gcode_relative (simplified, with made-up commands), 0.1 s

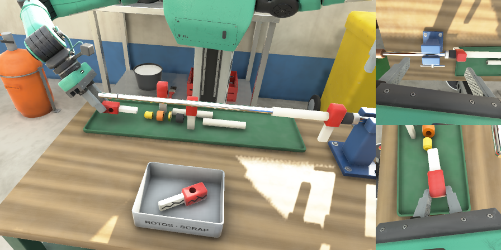R 531 -204 52, -8 56 -82, 96 27 9, 29. L 507 473 264, 0 0 -100, 0 -100 0, 110. Camera 1035 193 454, -76 -21 -62, -29 96 3

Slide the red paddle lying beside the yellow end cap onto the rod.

T1 G91 G1 X1.9 Y-0.3 Z4.5 A-2.2 B-3.1 C2.5 S0.0
